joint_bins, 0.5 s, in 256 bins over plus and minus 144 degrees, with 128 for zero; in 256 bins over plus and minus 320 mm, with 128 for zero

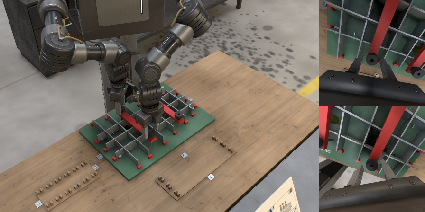R joints 90 7 -113 122 -71 -12 140, 363 -77 94, 0 0 -100, 90 -44 0, 50. L joints 99 -7 -129 80 -51 16 -148, 533 8 95, 0 0 -100, -54 84 0, 50. Torso joints 827. Base. Camera 1477 -222 1124, -71 20 -68, 27 96 1

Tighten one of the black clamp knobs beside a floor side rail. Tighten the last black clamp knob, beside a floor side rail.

142 135 131 138 130 140 131 116 138 135 132 137 124 132 128 117 129 128 128 128
